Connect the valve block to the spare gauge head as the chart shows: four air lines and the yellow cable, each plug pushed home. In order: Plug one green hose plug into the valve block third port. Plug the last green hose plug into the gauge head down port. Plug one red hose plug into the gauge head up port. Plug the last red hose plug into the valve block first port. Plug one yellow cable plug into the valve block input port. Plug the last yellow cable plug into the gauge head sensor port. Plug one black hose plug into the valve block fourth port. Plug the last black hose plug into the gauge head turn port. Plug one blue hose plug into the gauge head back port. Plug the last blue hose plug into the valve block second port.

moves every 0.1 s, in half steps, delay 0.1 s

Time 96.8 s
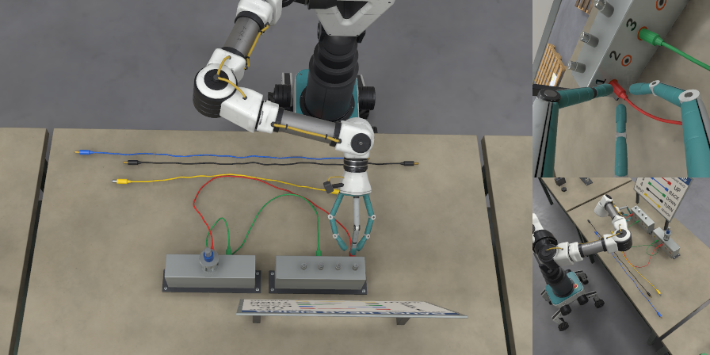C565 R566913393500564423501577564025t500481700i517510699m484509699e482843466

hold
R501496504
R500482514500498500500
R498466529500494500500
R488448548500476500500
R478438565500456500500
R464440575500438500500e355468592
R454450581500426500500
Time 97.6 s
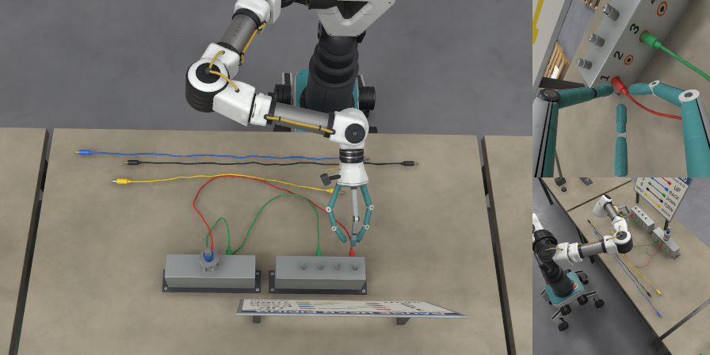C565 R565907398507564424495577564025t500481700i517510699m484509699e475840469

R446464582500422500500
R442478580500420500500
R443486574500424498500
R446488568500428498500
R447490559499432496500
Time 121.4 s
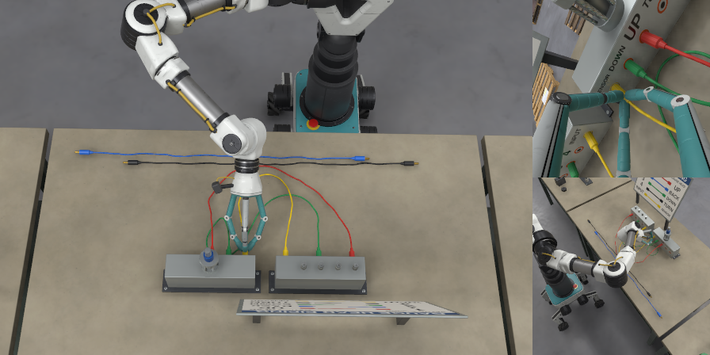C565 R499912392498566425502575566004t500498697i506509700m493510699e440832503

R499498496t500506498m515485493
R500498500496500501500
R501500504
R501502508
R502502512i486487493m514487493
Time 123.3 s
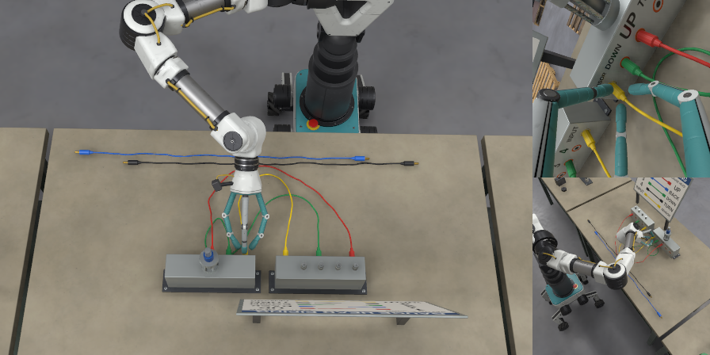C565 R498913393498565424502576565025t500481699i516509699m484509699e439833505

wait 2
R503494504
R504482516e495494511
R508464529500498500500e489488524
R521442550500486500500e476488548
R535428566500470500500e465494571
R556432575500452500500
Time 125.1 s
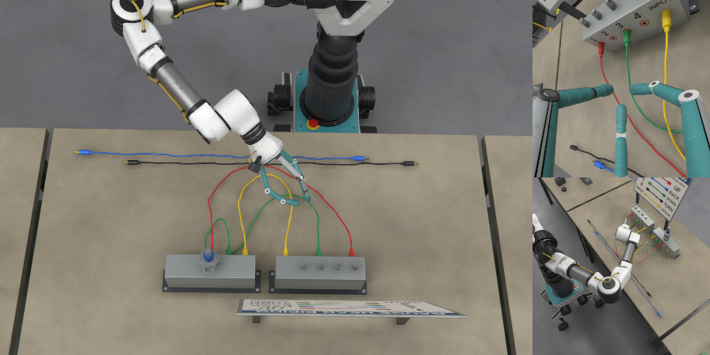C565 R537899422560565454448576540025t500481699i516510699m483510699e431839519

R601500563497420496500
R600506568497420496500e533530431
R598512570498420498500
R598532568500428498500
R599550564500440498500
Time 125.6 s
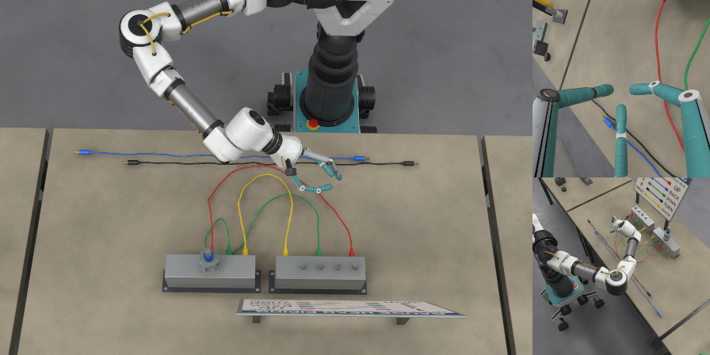C565 R556900436576565489436576509025t500481699i516510699m483510699e436844506

R585562549500460498500
R569562533
R543544519
R524526511
hold
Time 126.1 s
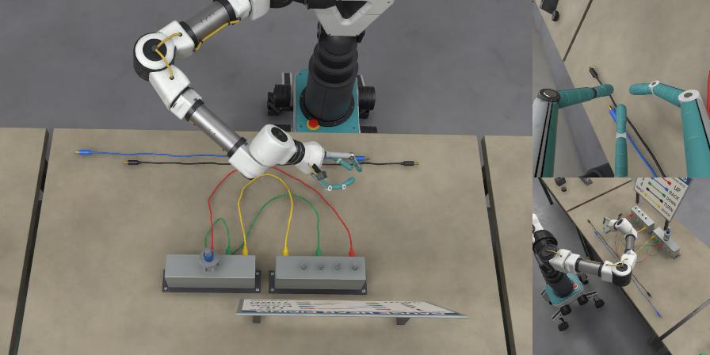C565 R570910445577564506436577495025t500481699i516510699m483510699e444850494

R504502503
hold
hold
hold
B496507500
B488520500
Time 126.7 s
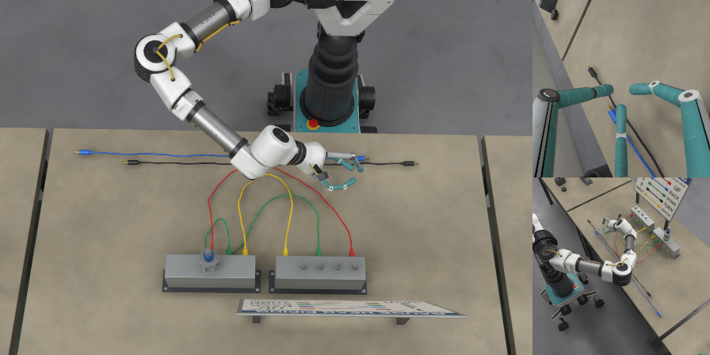C565 R571911445577564506436577495025t500481699i516510699m483510699e445851493

B479534499
B474542499
B475541500
B480532500
B489516500
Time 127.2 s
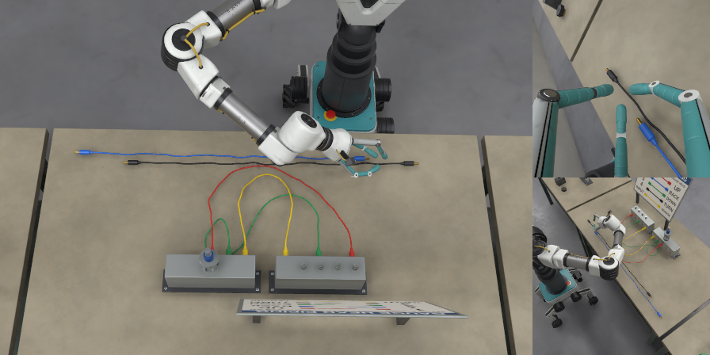C565 R590911455576564506436577495025t500481699i516510699m483510699e462850502

hold
hold
hold
hold
hold
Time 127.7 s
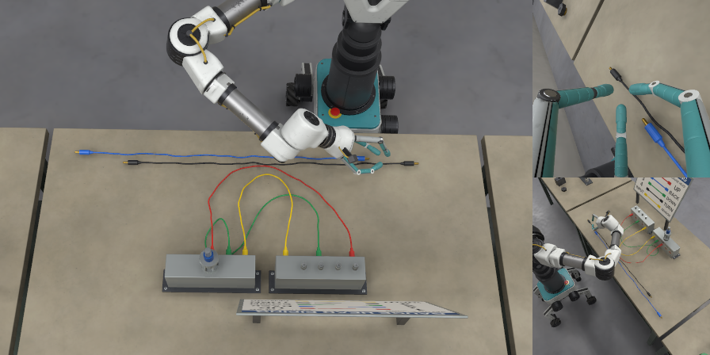C565 R589911457577563506437577495025t500481699i516510699m483510699e464851506

hold
hold
hold
hold
hold
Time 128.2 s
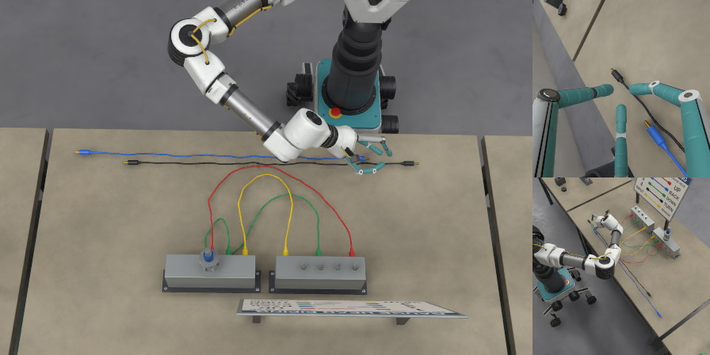C565 R591911457577564506436577495025t500481699i516510699m483510699e465851505

R517506504500502500500
R533516508500506500500
R554530511500510500500
R566540513500512500500
R571546515500510500500
R569548515500508500500
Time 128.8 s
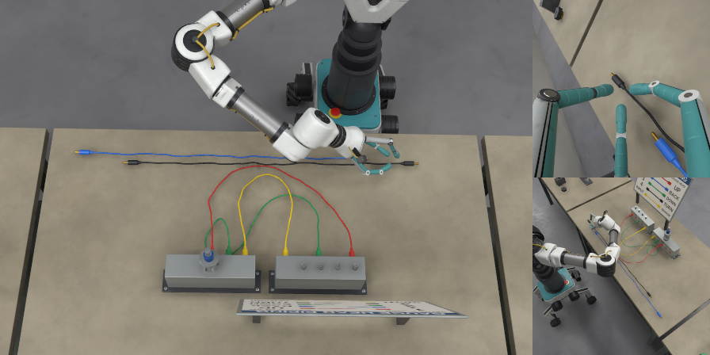C565 R598916457577564503436577498025t500481699i516510699m483510699e467851502

R556544511
R541534507
R527522505
hold
hold
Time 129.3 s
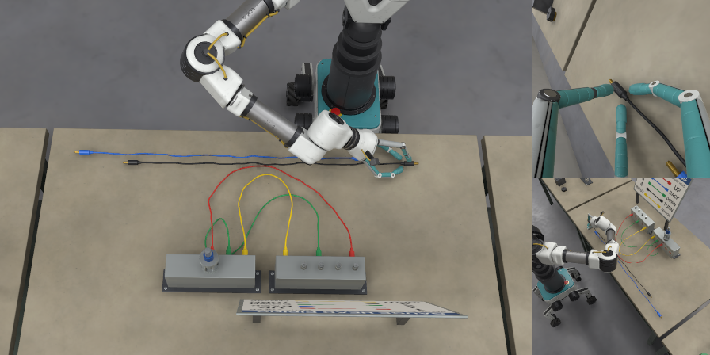C565 R607923459577564501436577500025t500481699i516509699m484509699e473854496

hold
Ri500501501m500501501
hold
Rt500503500i499501501m501501501
R502502502t500505500i496499500m504499500
R502504502t500505500i495499500
R502504502t500505500i495499500m504499500
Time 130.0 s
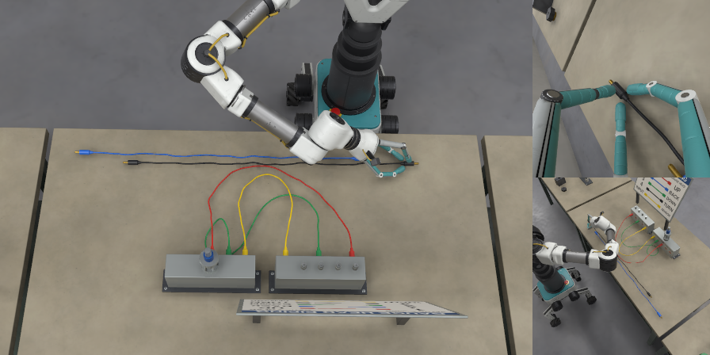C565 R607924459577564501436577500017t500485699i513506699m487507699e474854496

R502504502t500505500i496499500m504499500
Rt500504500i496499501
Rt500500499i500501501m504499501
Rt500507497i494498497m506498498
Rt500508497i492497496m507497497
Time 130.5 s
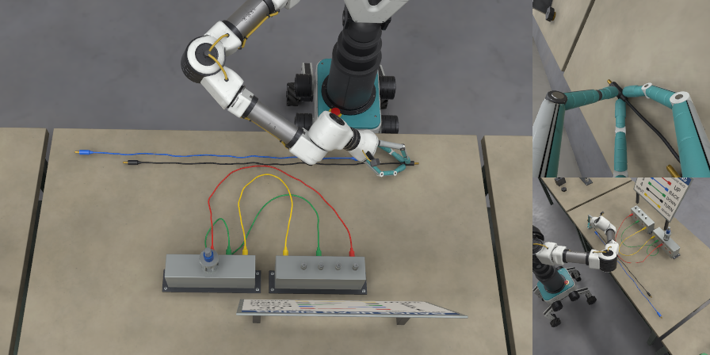C565 R607924459577564501436577500008t500488699i509504700m491504699e474855496

Rt500508498i492497497m506497497
Rt500508498m506497498
Rt500509497i492495497m507496497
Rt500510497i491495496m509495496
R500488502t500511497i489494496m510494496
R496472503t500512496i488493495m512493495e491482507
R488448502t500513496i487492494m513492494
R478428503t500513495i485490493m515490493
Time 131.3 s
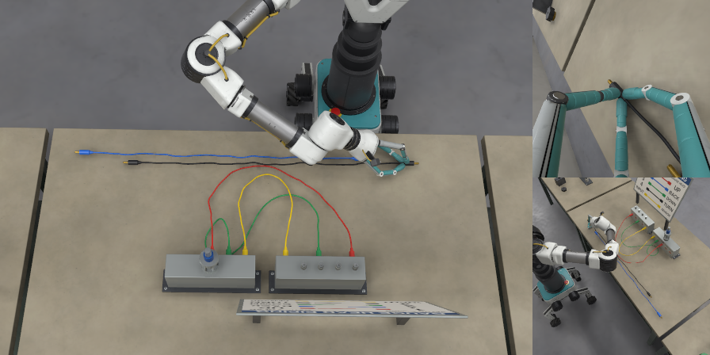C565 R607923459577564501436577500004t500492699i507505699m493505699e474854496

R470422502t500514495i483489492m516490492
R466428502t500515494i482488491m518489491
R474450503
hold
hold
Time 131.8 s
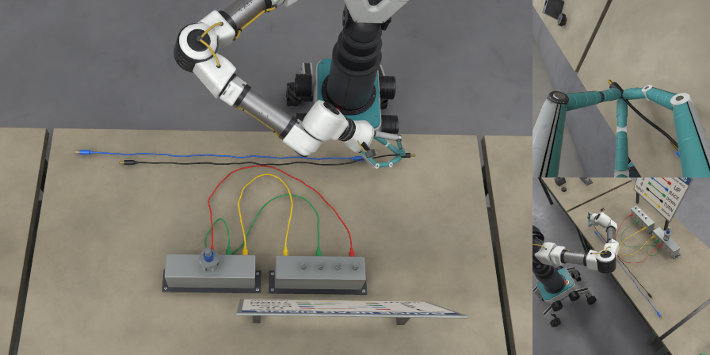C565 R602911459577564500436577500004t500493698i507506699m493505699e469848500

R500494502
hold
hold
R482490484500506500500
R459484467500516500500
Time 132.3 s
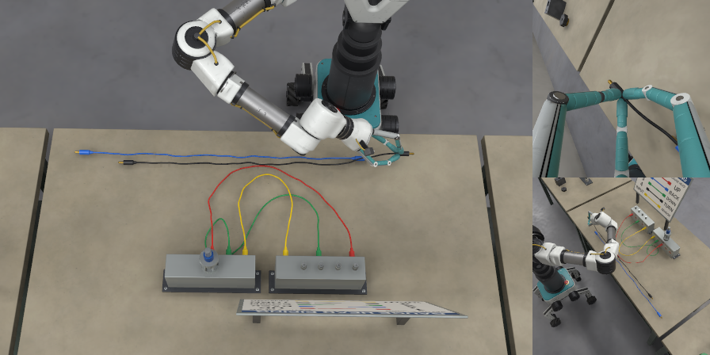C565 R601910459577564501436577500004t500493698i507506699m493505699e468847501

R433478448500534500500
R415476441500554500500e452464565
R407478438500568500500
R405480438498576502500
R405486440500578502500e466436563
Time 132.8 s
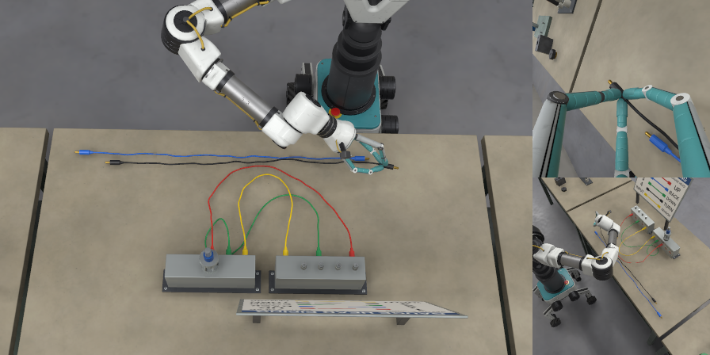C565 R587906447574564480439577518004t500493698i507506699m493505699e462843510

R408490444500578502500e480430549
R410492447500576500500e487444538
R414494447500574500500
R414494445500574500500
R411496439500578502500
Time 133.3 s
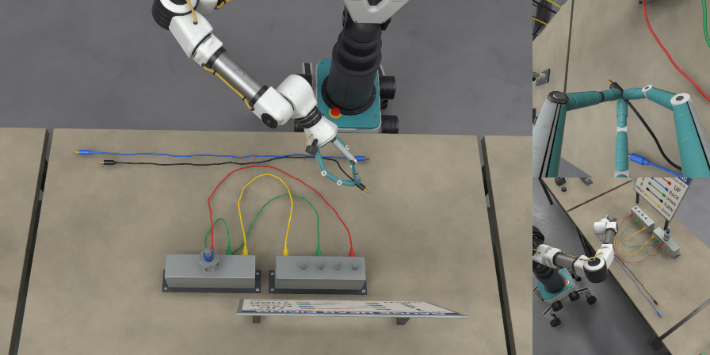C565 R568905435556564447454577544004t500493698i507506699m493505699e458831519

R408494433500582502500
R408494430500584502500
R409498423498584500500e521520461
R412504415498584502500
R419516404498572502500
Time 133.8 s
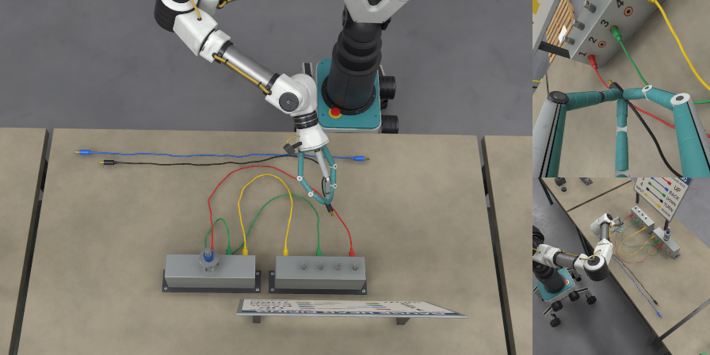C565 R551906422527565429478576561004t500493698i506506699m493506699e459830517

R429528390498554502500
R446536396500534500500e539520444
R464536412e531514458
R482526440e522510471
R494514467e514512482
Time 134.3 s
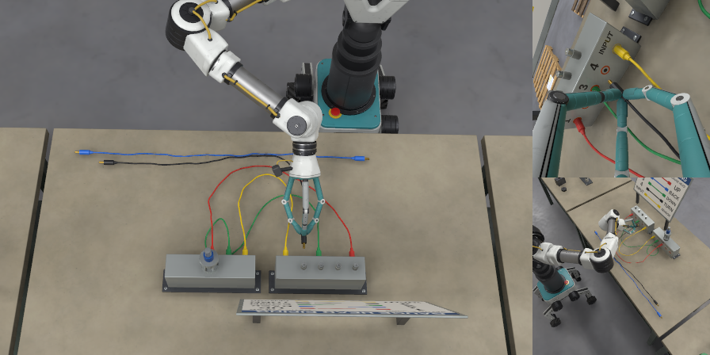C565 R535911402501565424500576565004t500493698i506506699m493506699e466833506

Re507508491
hold
hold
hold
hold
hold
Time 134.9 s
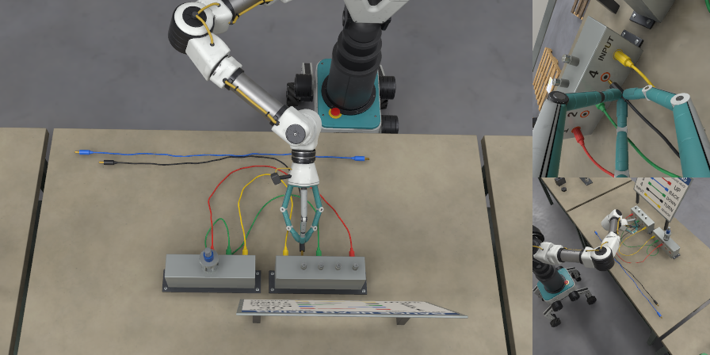C565 R535913398500565424500576565004t500493698i506506699m493506699e468834504

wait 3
R502496502
R504496497
R503496492500502502500
R502496488
R502496486
R502496486
R502496488
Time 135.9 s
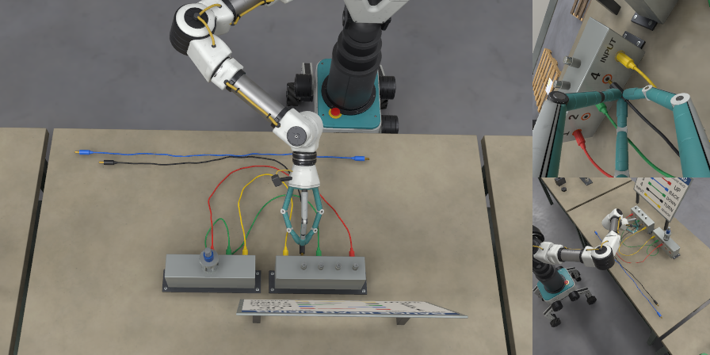C565 R535913397499565424500576565004t500493698i506506699m493506699e469834503

R502496488
R500496486
R500494486
R500494484
R502492482
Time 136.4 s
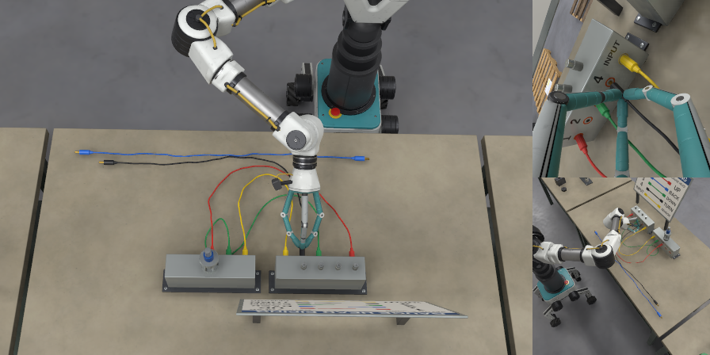C565 R535913394499565424500576565004t500494697i506507699m493506699e470834502

R501492480
R502492482
R499492480
R499492476
R499492474
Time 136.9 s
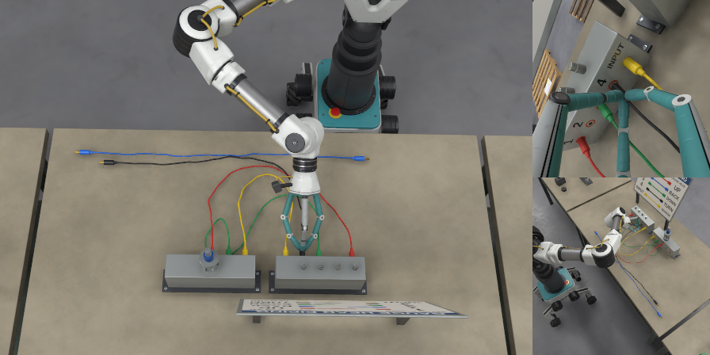C565 R535912393499566425500575566004t500497696i506509699m493509699e471834501

hold
hold
R501496490
R501496496
R502498500
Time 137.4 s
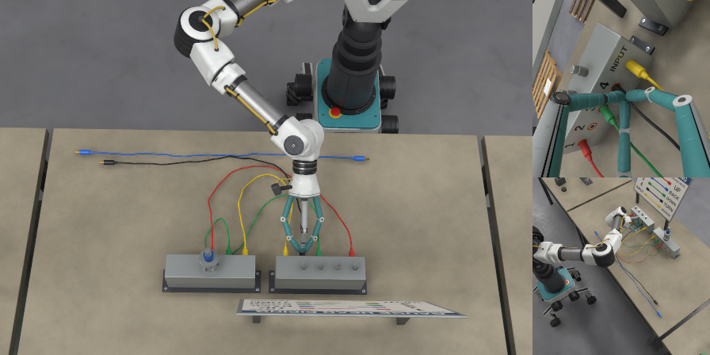C565 R535912391499566425500575566004t500499696i506510699m493510699e471834500

R503500504
R503500508
R504502512e495502505
R504502512e495500505
Re495500505
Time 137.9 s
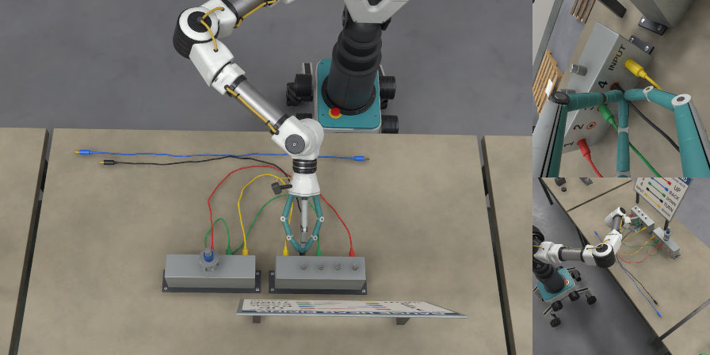C565 R535913392499565424500576565003t500496696i506507699m493508699e471834501

hold
R503498508
hold
hold
R502496502500500500500
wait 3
R503496504t500511497i483488492m517488492
R503498506t500503499i492493495m509493495
R503498508t500492502i504499499m497499499
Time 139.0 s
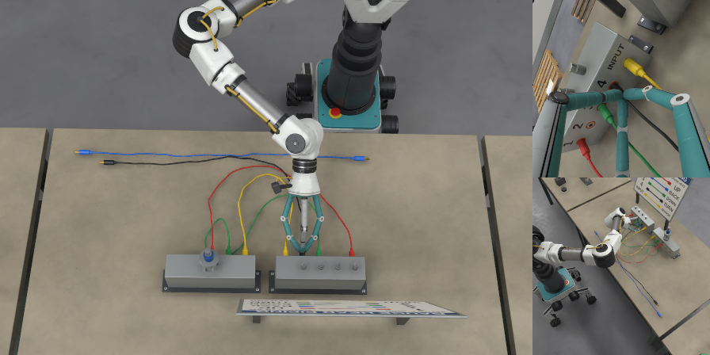C565 R535913392499565424501576565003t500495697i506506699m493507699e471834501

R505498507502498500500t500487502i510503500m491503500
Rt500487502i511505501m490505501
Rt500493501i507504501m493504501
Rt500498501i502501501m498501501
Rt500501500
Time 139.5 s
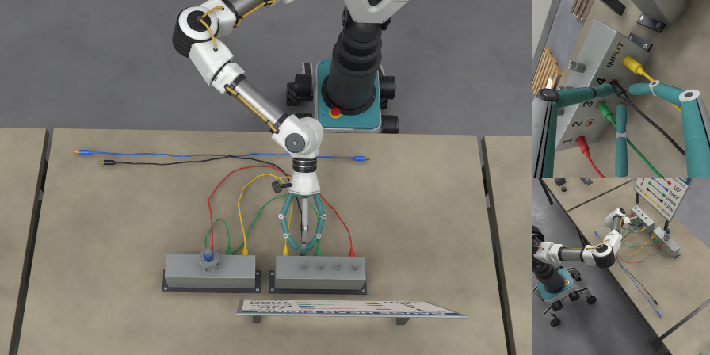C565 R535913393500565424500576565027t500480700i517510699m483510699e470834501

Rt500501500
Ri499500500
R501490508
R498476518
R493456535500504500500
R477436557500510500500
R455426575500522502500e461472554
R423434589500540502500e459474558
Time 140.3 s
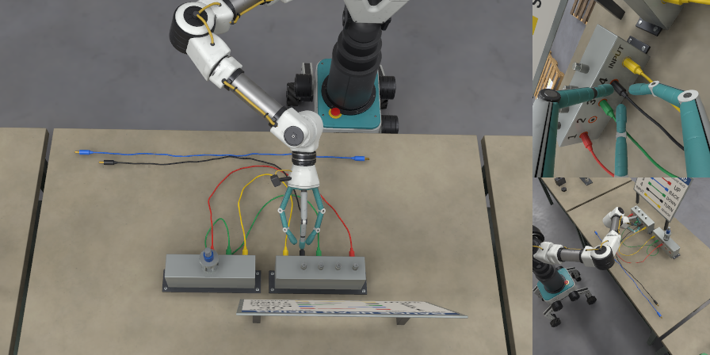C565 R534908397499565424501576565025t500481700i516510700m483510700e468833504

R395450593500556502500e463480553
R375468591500568502500e470488544
R364480587498574502500
R360486585498576502500
R360488585498578502500
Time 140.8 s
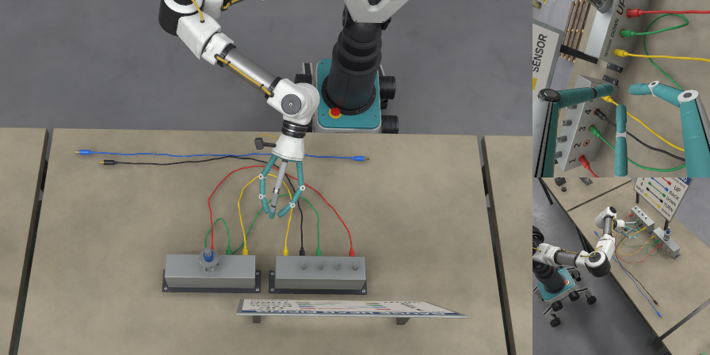C565 R514899413474565429522576561025t500481700i516510700m483510700e461829514

R361492589500578502500e479506527
R363494593500578502500e481504527
R364496597500578502500
R366498599501578504500
R368502600500578502500
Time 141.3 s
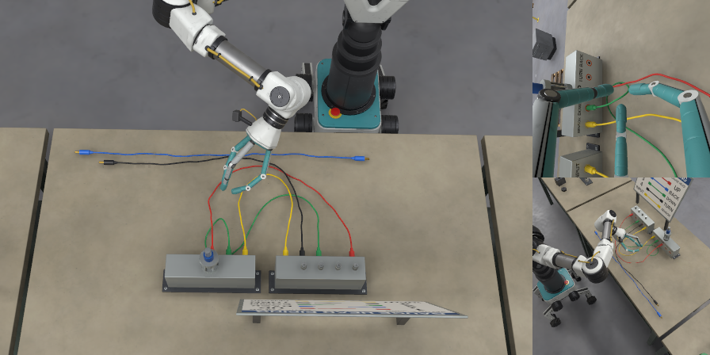C565 R485898431444565449548576543025t500481700i516510700m483510700e457830521

R368508602500578502500
R368516602500576502500e475526542
R370530596500568502500
R378546583500552502500
R392558567500536502500
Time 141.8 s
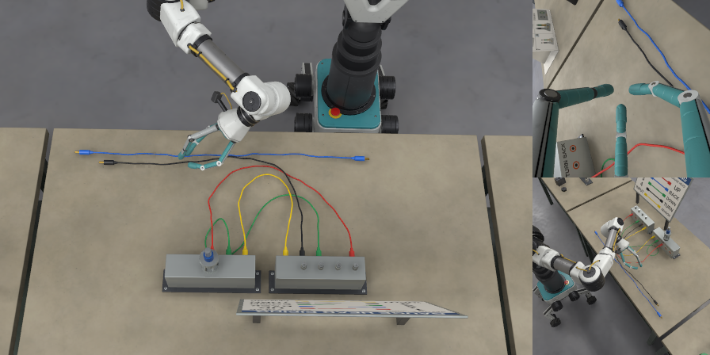C565 R459900452426564481562577516025t500481700i516510700m483510700e452835528

R417562545
R443554526
hold
R487516506
hold
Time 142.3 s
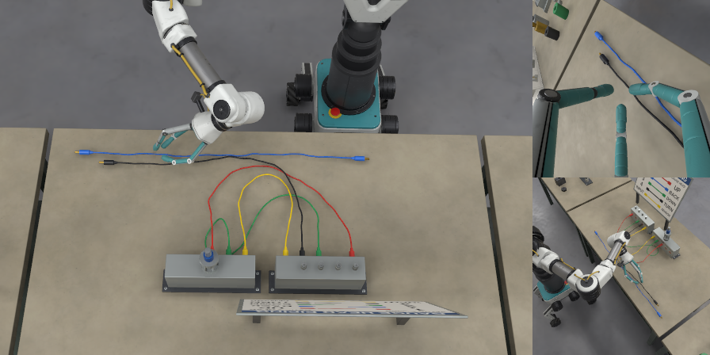C565 R442911461423564493564577506025t500481700i516510700m483510700e448841536

hold
R502498502
hold
R496498501
R482502498500502500500
R461506497500504500500
